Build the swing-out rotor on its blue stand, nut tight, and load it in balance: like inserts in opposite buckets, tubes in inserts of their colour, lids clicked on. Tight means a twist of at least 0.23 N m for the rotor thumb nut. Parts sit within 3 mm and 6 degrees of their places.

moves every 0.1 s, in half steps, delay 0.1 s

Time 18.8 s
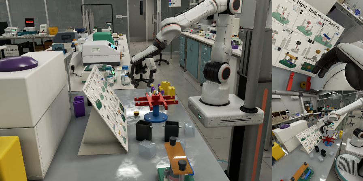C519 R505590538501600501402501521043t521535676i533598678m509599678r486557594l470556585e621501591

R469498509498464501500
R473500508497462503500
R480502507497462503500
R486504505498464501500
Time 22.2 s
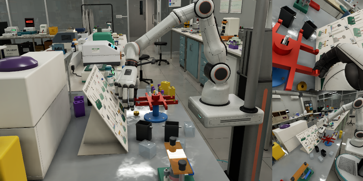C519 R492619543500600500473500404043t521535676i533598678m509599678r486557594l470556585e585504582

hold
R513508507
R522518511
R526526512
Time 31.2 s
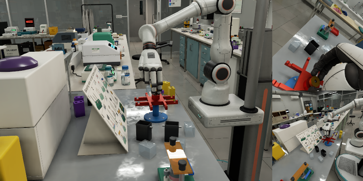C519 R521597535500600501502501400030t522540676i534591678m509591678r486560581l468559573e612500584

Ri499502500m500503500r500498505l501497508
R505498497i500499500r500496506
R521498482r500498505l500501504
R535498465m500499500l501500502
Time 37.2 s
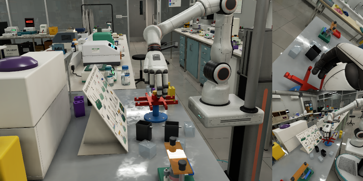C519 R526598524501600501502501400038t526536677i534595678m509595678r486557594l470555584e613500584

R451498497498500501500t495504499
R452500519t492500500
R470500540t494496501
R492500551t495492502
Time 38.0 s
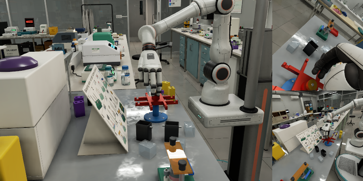C519 R522598532500600500502500400041t515533677i534595678m509595678r486557594l470555584e611500584

R512498509t506502500
R466498523t503504499
R462500520t500504499
hold
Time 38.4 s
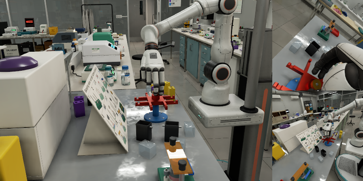C519 R522598535500600500502500400038t522536677i534595678m509595678r486557594l470555584e614500584

R500500502
hold
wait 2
R500500502500502500500t500504500i500496500m500495500
hold
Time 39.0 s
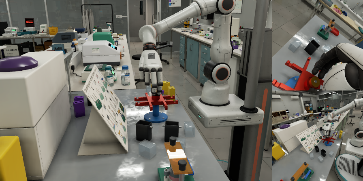C519 R522598535500600500502500400037t521537677i534595678m509595678r486557594l470555584e612500584

R500500500500504500500t500504500i500496500m500495500
R502500500500504500500t500504500i500495500m500495500
R502500500500504500500t500504500m500495500
R501498502500504500500t500504500i500495500m500499500
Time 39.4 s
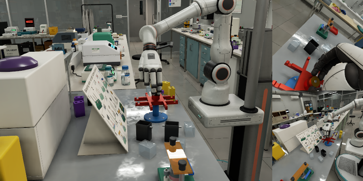C519 R522598535500600500499500400025t521543677i534589678m509588678r486557594l470555584e613500584

R501498502500504500500t500499500i500495500m500501500
R500500502500510502500i500498500
R501500502500534500500t501515496i499494498m500491497r500500498l500501499
R501500502500558500500t503528491i497488495m500485494r500500496l501501496
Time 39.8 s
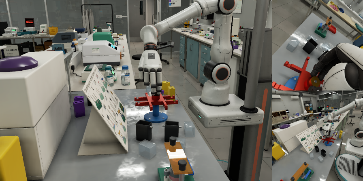C519 R521598535500600500494500400024t521543677i534586678m509589678r486557594l470555584e614500584

R501498502500566502500t503525492m499487495r500500496
R501498502500564502500t503528490i497486495m499487494r500500496l501501496
R501496502500558502500t504531488i497484494m499485493r500500496l501501496
R501498502501550502500t504535486i497482493m500483492r500500496
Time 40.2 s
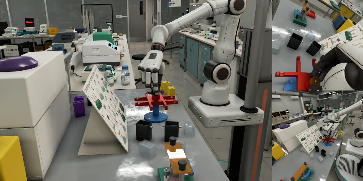C519 R522598535501600500451501413018t521547676i534586678m508586677r486557589l470556580e628502588

R501498502501546502500t505538484i497480492m500481491r500501496l500501497
R501498502501544502500r500501496l500501497
R502498500501540502500r500501496l500501497
R502498500502538500500i495481493r499501497l500501497
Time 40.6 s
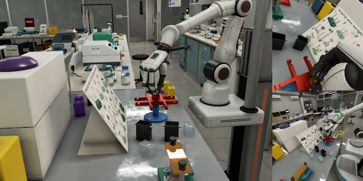C519 R522598535501600500423500436017t521547676i535585677m509586677r486558584l470558576e637504593

R501498502502536500500
R501498502502538500500m498481491r499502498l500501498
R501498502502538500500
R501498502502538500500
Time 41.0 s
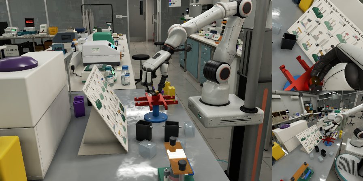C519 R522598535500600500408500460017t521548676i534586678m509586677r486559581l469559573e639505598

R501498502502538500500t505537485i496480492r500502499
R501500502502544499500
R500500502502550499500
R500498502502556500500
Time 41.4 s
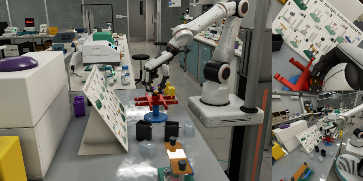C519 R522598535500600499401500489017t521548676i534586678m508586677r486561579l469560572e635505601

R501498504502564500500
R499498504502570499500
R499498504501574496500
R501498504501574496500
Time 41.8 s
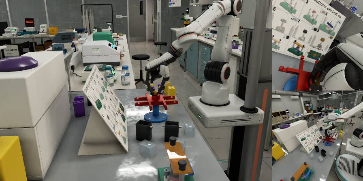C519 R522598534499600499409499542017t520548676i534586678m508586677r486561579l469560572e621501595

R501498504502550499500
R503500505502520499500
hold
R504498507501502496500t511537485
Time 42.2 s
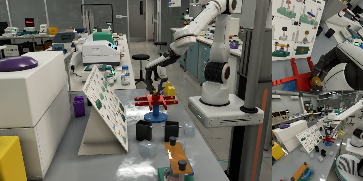C519 R522598534498600500425499566016t516548675i534585677m508586677r486561579l469559572e616500589

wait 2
Rt510532488i496484494m500483492
R504496509t504514496i498493498m500493497
Rt500499500i500501500m499500500
R504494507i500501500m500501500
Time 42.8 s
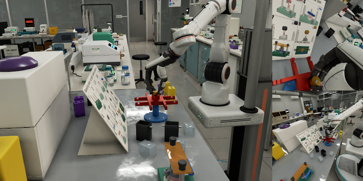C519 R522598534499600500425499566017t517547676i535585677m508587678r486561579l469560572e616500589

Rt500499500i500501500m500502500
R501496502t500499499i499500499m500503500
Rt500496499i499503499m500505500r500500501l500500501
Rt502493500i499506499m500505500r500499502l500499502
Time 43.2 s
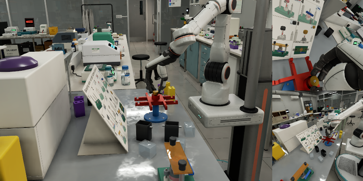C519 R522597535500600500425500567023t517545676i535589678m508589678r486561579l469559572e616500589

R501498502t503495501i499506500m501504500r500497509l501497508
Rt503498501i500503501r500498506l501498505
R500496502t502496501i500504501m501504500r500496506l501498507
R499476504t502491500i500508500m500510500r500498505l501499506
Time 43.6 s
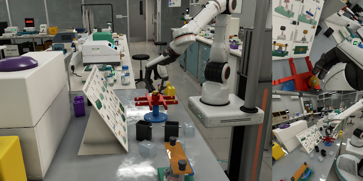C519 R522597535500600500425500567035t520539676i534595678m509594678r486558587l469557578e616500589

R496456509500498500500t501489500i500510500m500511500
R482446531500492500500r500500503
R468450554500486500500r500501502
R457474574498482500500r500501502l500500501
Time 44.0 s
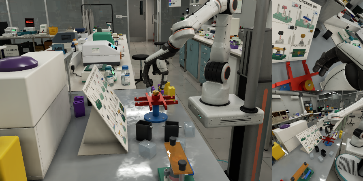C519 R520590537500600500424500565056t521528676i534605678m509605678r486556592l470556584e619501592

R448500586500478500500
R445516590500478502500
R443518589501478504500
R437518582501476504500
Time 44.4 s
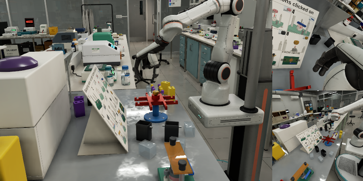C519 R510588555502600499415502552057t521527676i534605678m509606678r486557594l470556585e627502593

R428520575501476504500
R420522567501476504500
R414522559501474504500
R411520555501474504500
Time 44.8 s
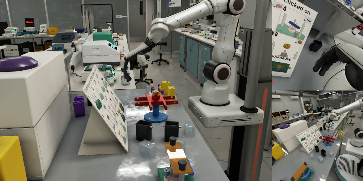C519 R495592571502600499406502535058t521527676i534605678m509606678r486557594l470556585e624501587

R411520555501476504500
R410522550501476506500
R407522543501476506500
R401522536499476504500
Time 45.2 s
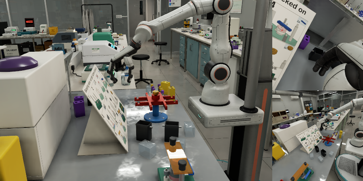C519 R476597582502600500401502516058t521527676i534605678m509606678r486557594l470556585e606500584

R399520525499476504500
R398520514499476504500
R396520506499478504500
R401520503499480504500
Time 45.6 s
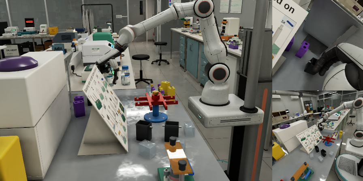C519 R454601588502600500400502497058t521527676i534605678m509606678r486557594l470556585e584504586

R407518500499480506500
R426514501499484506500
R451510500499490504500
R476504498
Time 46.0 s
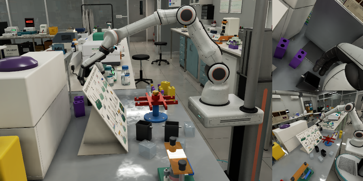C519 R434605589502600501402502482058t521527676i534605678m509606678r486557594l470556585e564513589

R493500496499498504500
hold
R502500499
R502504500t500502500i500497500m500498500
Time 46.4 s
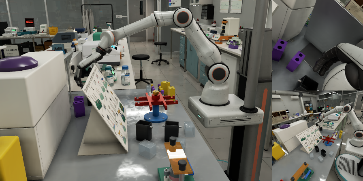C519 R431605588500600500402500480058t521527676i534605678m509606678r486557594l470556585e562515589

R502516500t500505500i500495500m500496500
R502530500i500495500m500496500
R502536499t500504500i500495500m500496500
R500532500t500503500i500495500m500496500
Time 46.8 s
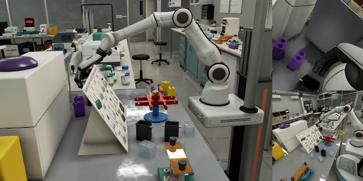C519 R431609588500600500402500480049t521531676i534601678m509602678r486557594l470556585e561516589

R502520500t500503500i500495500m500496500
R502512500t500503500i500495500m500496500
Rt500503500i500495500m500496500
Rt500503500i500501500m500496500
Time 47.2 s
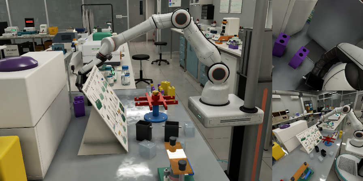C519 R431614588500600500402500480041t521534676i534595678m509597678r486557594l470556585e559517590

Rt500499500m500496500
Rt500499500i499499500m500501500
Rt500506499i499494499m500498499r500500499l501500499
Rt501514497i499491498m500495498r500500496l501500496
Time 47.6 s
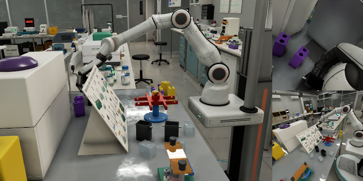C519 R431615588500600500402500480040t521534676i534595678m509594678r486557594l470556585e559517589

R502496500t501518496i499491497m500492497
Ri499491498m500493498r500500496l501501496
R504490499r500500496l501501496
R515474499r500500496
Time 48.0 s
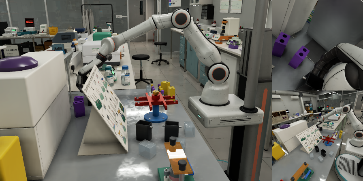C519 R431615588500600500402500480035t521537676i534593678m509593677r486557589l470556581e559517589

R532458497r500501496l500501497
R563452495500502500500r500501496l500501497
R590456493
R603460490500504500500t502516496r499501497l500501497
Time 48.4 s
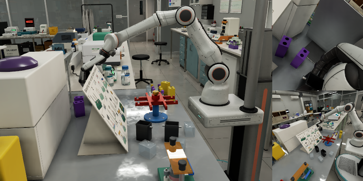C519 R438608588500600500402500480035t521537676i534593678m509594677r486558584l470558576e567512589

R604464486
R603468473499504496500r499502498l500501498
R602466463499504496500
R594464451501504496500
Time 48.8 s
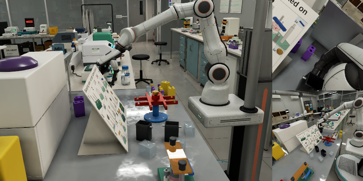C519 R462600583498600500401498484035t521537676i534593678m509594678r486559581l469559573e595501585

R591460440501504496500m499493497r500502498l500500499
R583462436499504496500
R580462433
R572462423499502496500
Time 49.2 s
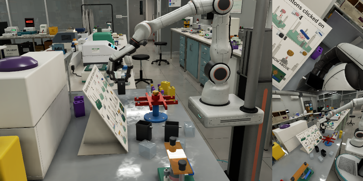C519 R479593572498600500401498487035t521537676i534593678m509594677r486561579l469559572e611500584

R564462415501504496500
R551466407501504496500
R540468403499504496500
R535474399
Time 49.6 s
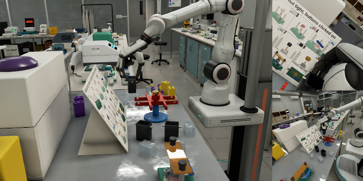C519 R493585554499600501401499490035t521537676i534593678m509593677r486561579l469559572e624501587

R531482405499502498500
R523504429
R511522462
R503520486
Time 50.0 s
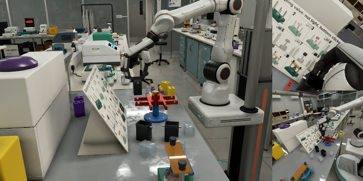C519 R499582535499600501400499492035t521537676i534593678m509593677r486561579l469559572e622501590

R500506498
hold
hold
R500508502498504501500
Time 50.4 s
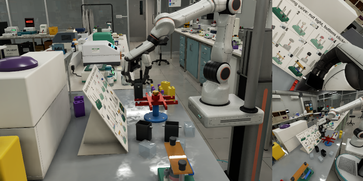C519 R500585533500600500400500492035t521537676i534593678m509593677r486561579l469559572e621501589

R499516504498506501500
R501518502498504501500
R500512502
R500510502
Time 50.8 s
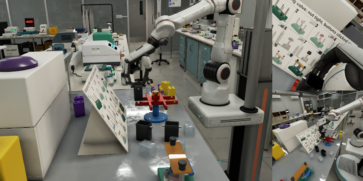C519 R499588533499600499400499495035t521537676i534593678m509593677r486561579l469559572e621501589

R501510502
R501506502
hold
hold
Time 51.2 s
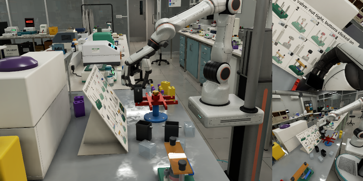C519 R499591533499600499400499495035t521537676i534593678m509593677r486561579l469559572e621501589

R500520500
R500542500
R501558502
R501556502
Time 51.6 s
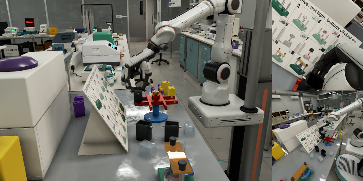C519 R499597533499600499400499495035t521537676i534593678m509593677r486561579l469559572e618500588

R501546502
R501530502t502516497i499490497m500493498
R501512502
R501502502
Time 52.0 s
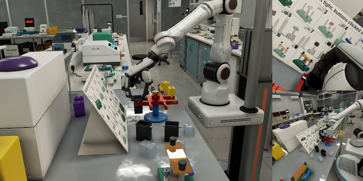C519 R499605533499600499400499495035t521537676i534593678m509593677r486561579l469559572e616500586

hold
hold
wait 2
R500500502
hold
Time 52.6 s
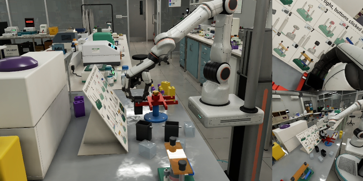C519 R499606533499600499400499495035t521537676i534592678m509593677r486561579l469559572e616500586

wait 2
Rt501509498i499495499m500497499
R500498502t499500500i500499500m500499500
Rt500499500i500501500m500501500
R501498502t500499500i500502500m500502500
Rt500499500i500502500m500503500
Rt500498500i500503500m500503500
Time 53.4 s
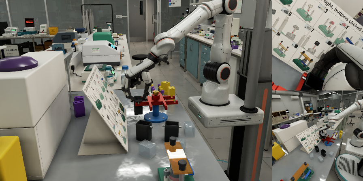C519 R499606533499600499400499495039t521534677i534594678m509595678r486561579l469559572e616500586

Rt500496500i500506500m500505500r500498505l501498504
Rt500498500
Rr500498510l501497508
R500494500t500499500i500502500m500502500r500498507l500499505
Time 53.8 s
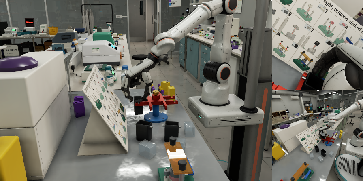C519 R499606533499600498400499495047t521531677i534600678m509600678r486559583l469557575e616500586

R500476500t500496500i500505500m500505500r500500505l500500504
R501454496500498500500r500500503l501500502
R504434484500490500500r500500503l501499504
R505424470500480500500l501500502
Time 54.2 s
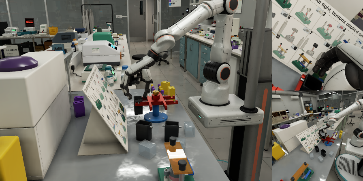C519 R499601533499600498400499494055t521528677i534605678m509605678r486558591l469556581e617500587

R504438456502472500500r500499502l500500502
R505460444500468498500
R507476438500464498500
R508482440500464500500
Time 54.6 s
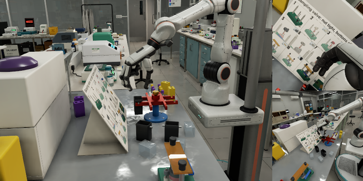C519 R500588522499600500404499473057t521527677i534605678m509605678r486557594l469556584e617500588

R508488440498464500500
R508494440498464500500
R506498442498466500500
R506500440496466499500
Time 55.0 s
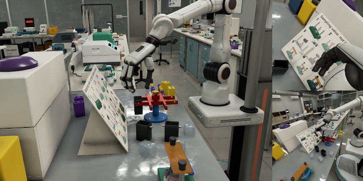C519 R502586511499600501413500451057t521527677i534605678m509605678r486557594l469556584e614500586

R508510440496464499500
R508522440498464500500
R506538442498466500500
R508554440498466500500
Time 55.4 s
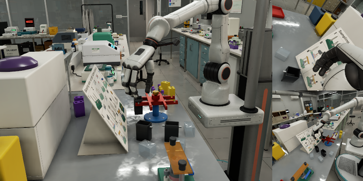C519 R503588497499600501429500430057t521527677i534605678m509605678r486557594l469556584e606500581

R508564442496466499500
R506566448496468499500
R505554462496476499500
R505536472498484500500
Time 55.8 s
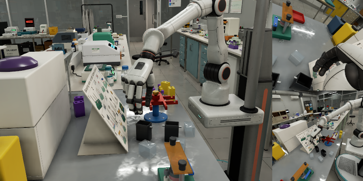C519 R504600485500600501449501414057t521527677i534605678m509605678r486557594l469556584e596502573

R503520486498492501500
hold
hold
R501498502498500500500
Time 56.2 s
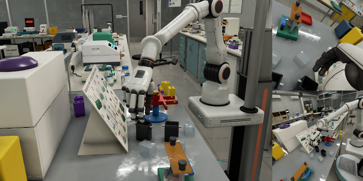C519 R505606481499600500456500410057t521527677i534605678m509605678r486557594l469556584e592503570

hold
hold
R503514505t500503500i500497500m500498500
R505530505500502500500t500505500i500494500m500496500
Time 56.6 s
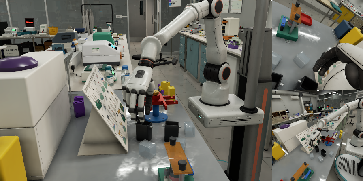C519 R505606481500600500456500410057t521527677i534605678m509605678r486557594l469556584e592503570

R503538505t500505500m500496500
R501530502t500505500i500494500m500496500
R501522502t500504500i500494500m500496500
R501512502t500504500i500494500m500496500
